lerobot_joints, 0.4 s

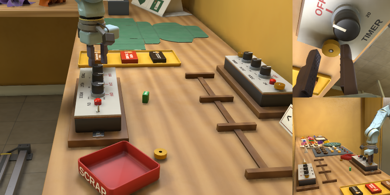R joints 13 35 40 101 -44 63 -108, 549 128 85, 0 0 -100, -78 -63 -1, 31. Torso joints 431. Camera 571 -777 398, 12 90 -42, 99 -12 3
{"j1.pos": 13.2, "j2.pos": 34.8, "j3.pos": 40.2, "j4.pos": 100.9, "j5.pos": -44.0, "j6.pos": 63.2, "j7.pos": -107.8, "grip.pos": 42, "t1.pos": 430.8}

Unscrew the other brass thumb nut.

{"j1.pos": 4.1, "j2.pos": 31.8, "j3.pos": 28.8, "j4.pos": 100.6, "j5.pos": -35.0, "j6.pos": 60.9, "j7.pos": -62.5, "grip.pos": 42, "t1.pos": 430.8}
